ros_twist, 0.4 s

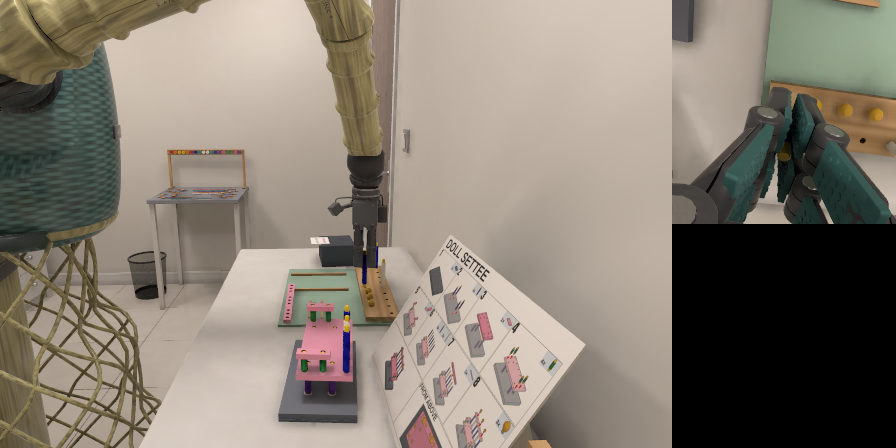R 725 -118 160, 0 0 -100, 36 93 0, 4. Base. Camera 412 -1042 493, 25 94 -25, 97 -25 0

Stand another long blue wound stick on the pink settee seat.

twist: {linear: {x: -0.104, y: -0.210, z: 0.023}, angular: {x: 0.02, y: -0.01, z: 0.07}}
gripper: {position: 0.001}
cmd_vel: {linear: {x: 0.000, y: 0.000}, angular: {z: 0.000}}
